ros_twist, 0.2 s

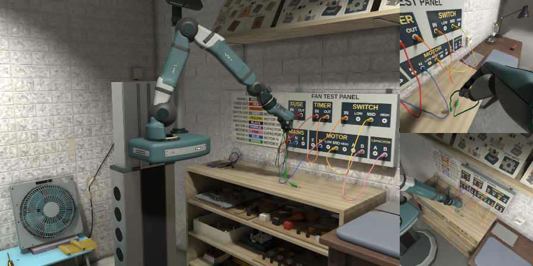R 339 445 256, -25 48 -84, 96 22 -16, 0, tips 15 42 125, 17 51 126, 7 45 63. Base. Camera 1241 -838 457, -75 65 -14, 66 75 -1

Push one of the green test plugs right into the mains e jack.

twist: {linear: {x: 0.000, y: 0.000, z: 0.000}, angular: {x: 0.00, y: 0.00, z: 0.00}}
gripper: {position: 0.000}
thumb: {thumb_x: 0.000, thumb_y: 0.000, thumb_z: 0.000}
index: {index_x: 0.000, index_y: 0.000, index_z: 0.000}
middle: {middle_x: 0.000, middle_y: 0.000, middle_z: 0.000}
cmd_vel: {linear: {x: 0.000, y: 0.000}, angular: {z: 0.00}}
